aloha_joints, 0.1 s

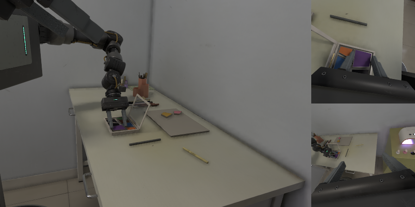R joints 99 78 -59 116 -66 21 -82, 502 -363 417, 57 60 -56, 73 -69 -1, 110. L joints 82 51 -115 125 -27 -22 -96, 448 175 34, 29 -52 -80, -87 -49 0, 50. Torso joints 667. Camera 652 -715 420, -5 95 -30, 100 7 6
[1.438, 0.898, -2.011, 2.182, -0.466, -0.391, -1.673, 0.45, 1.726, 1.369, -1.038, 2.030, -1.152, 0.374, -1.428, 1.00, 0.667]

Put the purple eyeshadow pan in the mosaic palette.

[1.441, 0.897, -2.010, 2.183, -0.469, -0.390, -1.670, 0.59, 1.726, 1.369, -1.038, 2.030, -1.152, 0.375, -1.429, 1.00, 0.667]
